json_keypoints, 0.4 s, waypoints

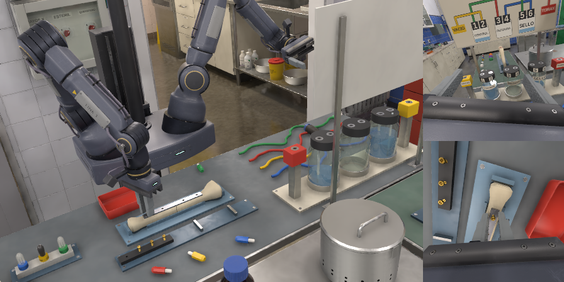R 420 -165 52, 0 0 -100, -94 -34 0, 17. L 318 544 299, 100 -4 -8, -6 -96 -28, 110. Base. Camera 1340 -429 741, -78 41 -47, 51 86 -9
{"right": {"points": [420.8, -165.0, 172.2, 437.7, -158.4, 52.1, 403.2, -171.0, 52.2]}, "left": {"points": [198.3, 548.5, 308.5, 313.9, 481.4, 281.1, 321.7, 606.2, 316.9]}, "base": [0.0, 0.0, 0.000]}

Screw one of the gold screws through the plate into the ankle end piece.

{"right": {"points": [420.5, -165.4, 171.9, 425.9, -147.6, 52.0, 414.2, -182.4, 51.9]}, "left": {"points": [198.5, 548.8, 308.0, 314.1, 481.8, 280.7, 321.9, 606.5, 316.6]}, "base": [0.3, 0.6, 0.000]}
